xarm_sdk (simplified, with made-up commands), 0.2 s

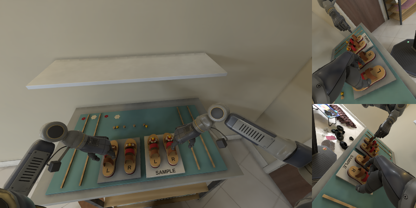R 399 -100 139, 0 0 -100, -17 99 0, 43, tips 15 7 125, 15 87 125, 7 43 74, -10 40 66, -22 39 59. L 338 243 121, 0 0 -100, -18 98 0, 33, tips 15 -14 124, 15 -80 125, 6 -43 74, -10 -40 66, -22 -39 60. Base. Camera 116 5 670, 73 4 -68, 5 -100 0
right.set_servo_cartesian([399.4, -100.3, 138.7, -179.8, 0.1, -170.4])
right.set_gripper_position(379)
right.move_thumb(14.8, 7.2, 124.7)
right.move_index(14.8, 86.5, 125.4)
right.move_middle(6.6, 43.5, 73.8)
right.move_ring(-10.0, 40.3, 66.2)
right.move_little(-21.7, 38.6, 59.0)
left.set_servo_cartesian([338.0, 243.3, 120.9, 179.9, 0.2, -169.7])
left.set_gripper_position(291)
left.move_thumb(14.7, -13.8, 123.9)
left.move_index(15.3, -79.7, 125.2)
left.move_middle(6.4, -43.5, 74.0)
left.move_ring(-10.2, -40.0, 66.0)
left.move_little(-21.5, -38.7, 59.8)
base.move(0.0, 0.0, 0.0)

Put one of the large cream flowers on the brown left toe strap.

right.set_servo_cartesian([399.3, -100.3, 138.6, -179.8, 0.0, -170.4])
right.set_gripper_position(378)
right.move_thumb(14.7, 6.6, 124.7)
right.move_middle(6.6, 43.5, 73.9)
right.move_ring(-10.0, 40.2, 66.3)
right.move_little(-21.4, 38.7, 59.1)
left.set_servo_cartesian([338.0, 243.5, 127.4, 179.9, 0.1, -169.7])
left.set_gripper_position(290)
left.move_thumb(14.6, -13.9, 123.9)
left.move_index(15.4, -79.8, 125.2)
left.move_middle(6.4, -43.4, 73.3)
left.move_ring(-10.3, -40.2, 65.2)
left.move_little(-21.3, -38.6, 59.9)
base.move(0.0, 0.1, 0.0)
